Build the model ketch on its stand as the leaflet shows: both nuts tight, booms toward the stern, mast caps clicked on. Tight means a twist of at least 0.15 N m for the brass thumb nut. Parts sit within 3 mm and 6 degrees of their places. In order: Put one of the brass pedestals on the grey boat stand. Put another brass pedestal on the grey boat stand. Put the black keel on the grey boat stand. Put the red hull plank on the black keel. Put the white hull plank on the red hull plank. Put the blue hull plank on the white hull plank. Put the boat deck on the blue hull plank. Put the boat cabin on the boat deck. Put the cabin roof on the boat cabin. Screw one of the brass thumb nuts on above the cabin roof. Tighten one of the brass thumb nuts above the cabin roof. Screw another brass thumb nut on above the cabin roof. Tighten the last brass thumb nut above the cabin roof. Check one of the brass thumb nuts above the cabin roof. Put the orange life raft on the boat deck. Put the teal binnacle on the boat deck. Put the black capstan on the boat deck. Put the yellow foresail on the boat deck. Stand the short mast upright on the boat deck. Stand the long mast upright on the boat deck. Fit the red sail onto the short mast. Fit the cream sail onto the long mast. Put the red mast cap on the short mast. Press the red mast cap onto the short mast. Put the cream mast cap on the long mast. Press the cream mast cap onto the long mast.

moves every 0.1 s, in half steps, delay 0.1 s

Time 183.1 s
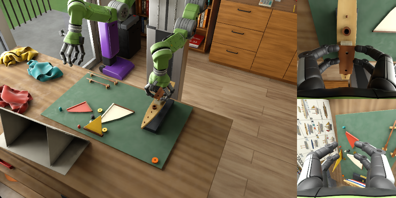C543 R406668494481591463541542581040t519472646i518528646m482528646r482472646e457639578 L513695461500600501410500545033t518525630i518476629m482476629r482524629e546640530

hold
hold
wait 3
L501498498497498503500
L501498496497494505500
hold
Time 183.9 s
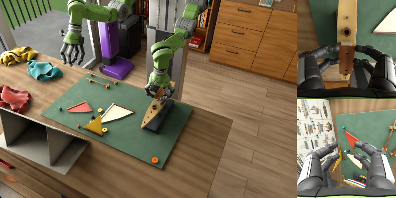C543 R406668494481591463541542581040t519472646i518528646m482528646r482472646e457639578 L513695461498600499410499543033t518525630i518476629m482476629r482524629e546640531

hold
hold
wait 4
L500500500498500500500
L500502500
L500506502
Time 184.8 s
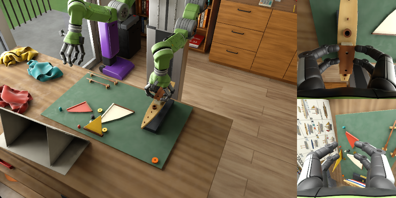C543 R406668494481591463541542581040t519472646i518528646m482528646r482472646e457639578 L512695460498600499409498542033t518525630i518476629m482476629r482524629e547641531

L502508501
L502508501
L500508502
L501510504
Lt500493496i500511496m500512495
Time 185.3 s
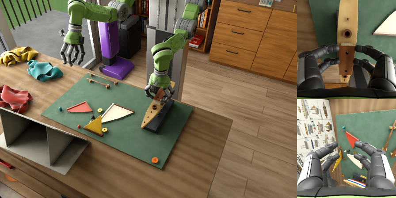C543 R406668494481591463541542581040t519472646i518528646m482528646r482472646e457639578 L512696460498600498409499542033t518525630i518476629m482476629r482524629e547641531

hold
hold
L502502501
L503496503
L503496503
L501496504
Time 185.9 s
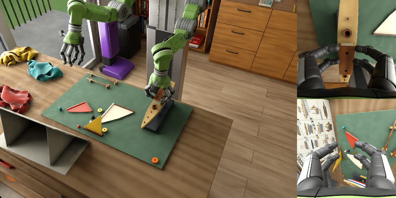C543 R406668494481591463541542581040t519472646i518528646m482528646r482472646e457639578 L513696460498600499409499542033t518525629i518476629m482476629r482524629e547641531

L501500504
L501504504
L502506501
L502506501
L500504502
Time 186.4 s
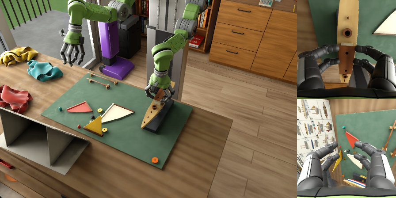C543 R406668494481591463541542581040t519472646i518528646m482528646r482472646e457639578 L513697461498600499409499542033t518525629i518476629m482476629r482524629e547641531

hold
hold
hold
L500502502
L502508501
L502510501
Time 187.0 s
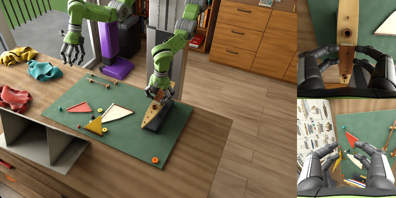C543 R406668494481591463541542581040t519472646i518528646m482528646r482472646e457639578 L513698461498600499409499542033t518525629i518476629m482476629r482524629e547642531

L500508502
L500504502
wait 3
L502500501
hold
hold
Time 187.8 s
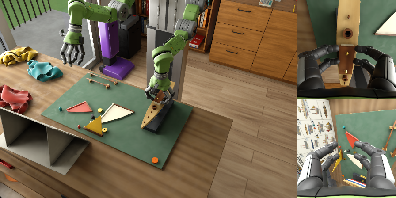C543 R406668494481591463541542581040t519472646i518528646m482528646r482472646e457639578 L513700461498600499409499542033t518525629i518476629m482476629r482524629e547642531

hold
Lt500496499i500506498m500507498r500493498
Lt500501500i500501500m500501500r500499500
Li500499500m500499500r500501500
Lt500501500i500499500m500499500r500501500
Lt500502500i500498500m500498500r500501500
Lt500503500i500498500m500498500r500502500
Lt500504500i500496500m500496500r500504500
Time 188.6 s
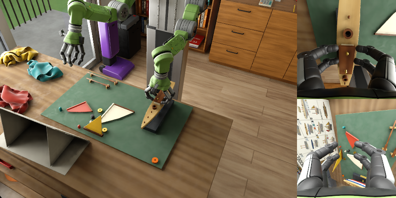C543 R406668494481591463541542581040t519472646i518528646m482528646r482472646e457639578 L513700461498600499409499542039t518529630i518474630m482473630r482527630e547642531

Li500497500m500498500r500503500
Lt500501500i500497500m500498500
Lm500499501
Lt500500501r500501501
Li500499501m500499501
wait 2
R511514495505486503500i500499500m500499500r500501500 L500478502e497500497
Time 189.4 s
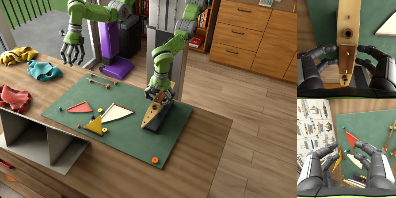C543 R406668494481591463541542581040t519472646i518528646m482528646r482472646e457639578 L513700461498600499409499542046t518531631i518469631m482470631r482531631e547642531

R520528487510472508500t500506499i500491498m500492498r500508498 L504452501498504500500
R526540481518454514500t500501500i500499500m500499500r500501500 L519428493489518505500
R532548478523440517500t500504499i500494499m500494499r500506499 L536412485477534508500
R536550477525432517500t500499501i500503501m500502501r500497501 L551406482469546507500
R534546477524430515500m500502501r500498501 L563408481465552506500
